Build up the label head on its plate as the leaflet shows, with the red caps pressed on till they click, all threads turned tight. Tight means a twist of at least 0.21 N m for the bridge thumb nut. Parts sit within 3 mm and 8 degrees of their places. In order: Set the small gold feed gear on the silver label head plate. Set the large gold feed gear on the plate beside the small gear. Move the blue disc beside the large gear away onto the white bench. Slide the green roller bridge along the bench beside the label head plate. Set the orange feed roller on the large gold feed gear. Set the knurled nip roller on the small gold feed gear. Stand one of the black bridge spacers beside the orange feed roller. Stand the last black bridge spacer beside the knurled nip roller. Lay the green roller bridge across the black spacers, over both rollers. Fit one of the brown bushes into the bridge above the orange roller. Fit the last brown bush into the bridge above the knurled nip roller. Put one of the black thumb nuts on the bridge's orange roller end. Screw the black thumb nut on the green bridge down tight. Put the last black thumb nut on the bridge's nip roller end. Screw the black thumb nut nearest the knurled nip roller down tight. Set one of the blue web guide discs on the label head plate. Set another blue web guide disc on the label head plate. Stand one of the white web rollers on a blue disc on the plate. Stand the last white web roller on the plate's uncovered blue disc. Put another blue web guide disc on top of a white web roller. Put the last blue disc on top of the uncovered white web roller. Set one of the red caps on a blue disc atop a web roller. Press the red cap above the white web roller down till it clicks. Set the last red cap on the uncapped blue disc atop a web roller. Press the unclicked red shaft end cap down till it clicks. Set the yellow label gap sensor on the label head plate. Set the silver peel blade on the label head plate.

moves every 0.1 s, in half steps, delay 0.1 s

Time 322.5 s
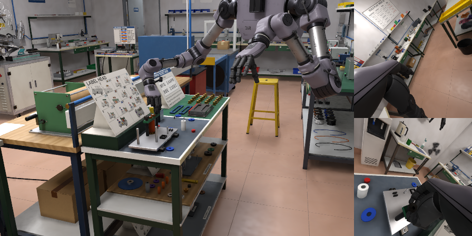C518 R470626680501600497537497407020t515531623i522565625m505568624r489540563l473537557e529560740 L562561545500598479584512553096t515512623i526395624m505394625r484394622l460398603e642571561

R500500500499608502500t502516495i499489497m500492498r500501497l500500498
R498500499498602503500t502517494i499488497l500501498
R498500499498604503500r500501497l500501498
R498500499501604503500r500501498l500501498
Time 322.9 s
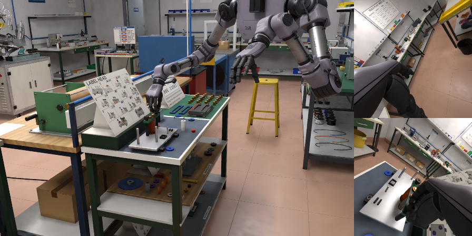C518 R471626679499600497451497413020t516531623i522565625m505567624r488541558l473538554e545560750 L562561545500598479584512553096t515512623i526395624m505394625r484394622l460398603e642571561

R497500501502608501500t501516495
R497500501502614501500t501515495i499489496r500501499l500501499
R496500502502618501500t501514496i499490497m500494498r500501499
R496500502503618502500t501513496l500501499
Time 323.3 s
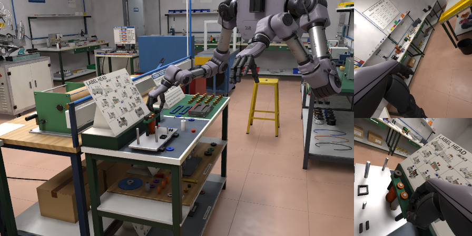C518 R470626679497600498403497474020t516531623i522565625m505567624r488542556l473539552e562575733 L562561544500598479584512553096t515512623i526395624m505394625r484394622l460398603e642571562

R498500503503618502500i499491497m500495498l500501499
R498500503503620499500t500513496
R497500505503618499500
R500500504503620499500t499508498i500494499m500497499
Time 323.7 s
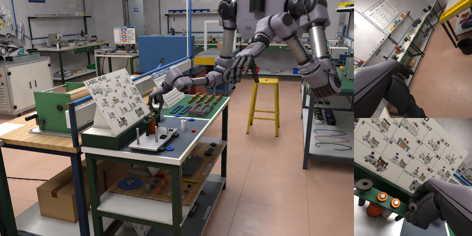C518 R470626678497600501417497556021t516530623i522565625m505567624r488543556l472540551e563583705 L562561544500598479584512553096t515512623i526395624m505394625r484394622l460398603e642571562

R500500504503620499500t500503499i500499500m500499500
R501500506503610499500t501500500i500501500m500501500
R501498506503572499500i500501500
R502498504501528498500t501501500i500501500m500502500
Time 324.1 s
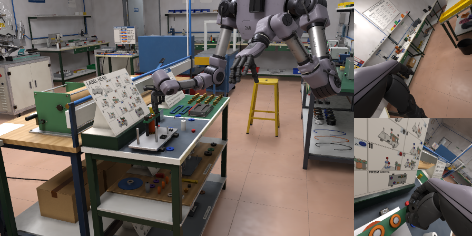C518 R469626679499600503486496599023t515528624i522565625m505567624r488543556l472540550e547581688 L561561545499598479584512553096t515512623i526395624m505394625r484394622l460398603e642571562

Rt500501499i500501500
R499500502500500500500t500499499i500504500m500504500
Ri500503500m500502500
Rm500501500
